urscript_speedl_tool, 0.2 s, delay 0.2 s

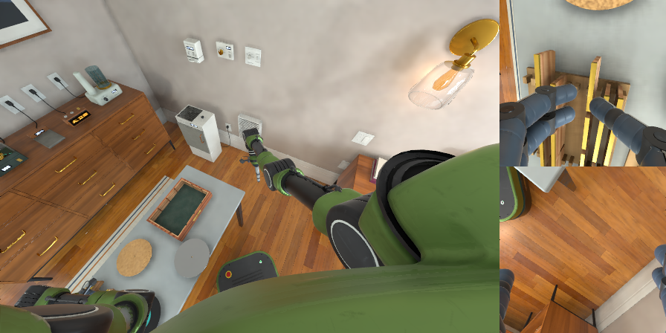R 29 864 537, 0 100 0, -32 0 95, 126, tips 0 -75 146, 12 74 147, -12 74 147. L -662 900 -86, -23 97 7, 87 24 -42, 12, tips 0 15 145, 12 -14 147, -12 -14 147. Base. Camera 1010, 0 84 54, 100 0 0

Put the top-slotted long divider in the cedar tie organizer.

speedl(in_tool([0.000, 0.000, 0.000, 0.00, 0.00, 0.00]), a=5) # right
rq_move(0) # right
set_thumb([0.000, 0.000, 0.000]) # right
set_index([0.000, 0.000, 0.000]) # right
set_middle([0.000, 0.000, 0.000]) # right
speedl(in_tool([0.002, 0.014, 0.050, -0.16, 0.12, -0.02]), a=5) # left
rq_move(230) # left
set_thumb([0.000, 0.000, 0.000]) # left
set_index([0.000, 0.000, 0.000]) # left
set_middle([0.000, 0.000, 0.000]) # left
set_base([0.000, 0.000, 0.00])
